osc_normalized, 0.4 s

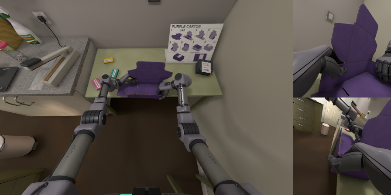R 561 -113 797, -17 19 -97, 27 95 13, 0, tips 63 46 109, 20 46 120, 5 47 121, -11 51 119, -30 56 110. L 674 77 837, -2 -87 -50, -86 26 -43, 0, tips 18 -43 124, 21 -58 125, 5 -50 124, -11 -46 119, -29 -52 109. Base. Head 0 66. Camera 220 0 1511, 41 0 -91, 0 -100 0

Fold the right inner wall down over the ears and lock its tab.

[0.000, 0.000, 0.000, 0.000, 0.000, 0.000, 1.00, -0.042, 0.055, -0.035, 0.000, 0.000, 0.000, 0.000, -0.025, -0.007, 0.005, -0.041, -0.003, 0.002, -0.017, 0.002, 0.000, 0.000, 0.000, 0.000, 0.000, 0.000, 1.00, 0.000, 0.000, 0.000, 0.000, 0.000, 0.000, 0.000, 0.000, 0.000, 0.000, 0.000, 0.000, 0.000, 0.000, 0.000, 0.000, 0.000, 0.000, 0.000, 0.000]
